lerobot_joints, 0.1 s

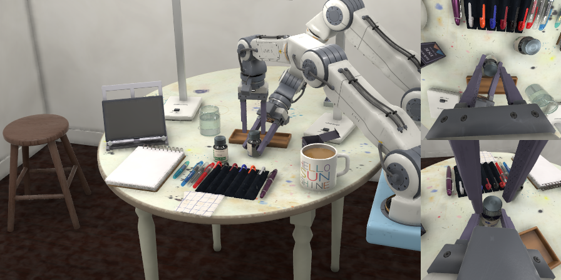R joints 23 46 105 69 61 -147, 746 -169 27, 28 77 -58, 94 -34 0, 41. L joints -38 57 45 0 77 -43, 746 -174 82, 0 0 -100, 99 16 0, 42. Torso joints 553. Camera 239 1453 873, 33 -84 -43, -94 -34 -5
{"right_j1.pos": 23.2, "right_j2.pos": 46.1, "right_j3.pos": 105.0, "right_j4.pos": 68.7, "right_j5.pos": 61.1, "right_j6.pos": -146.6, "right_grip.pos": 52, "left_j1.pos": -37.6, "left_j2.pos": 56.8, "left_j3.pos": 45.4, "left_j4.pos": 0.0, "left_j5.pos": 77.5, "left_j6.pos": -43.3, "left_grip.pos": 52, "t1.pos": 552.8}

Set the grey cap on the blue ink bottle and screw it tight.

{"right_j1.pos": 23.2, "right_j2.pos": 46.1, "right_j3.pos": 105.0, "right_j4.pos": 68.7, "right_j5.pos": 61.2, "right_j6.pos": -146.6, "right_grip.pos": 39, "left_j1.pos": -37.7, "left_j2.pos": 56.6, "left_j3.pos": 45.8, "left_j4.pos": -0.1, "left_j5.pos": 77.4, "left_j6.pos": -11.8, "left_grip.pos": 52, "t1.pos": 552.9}
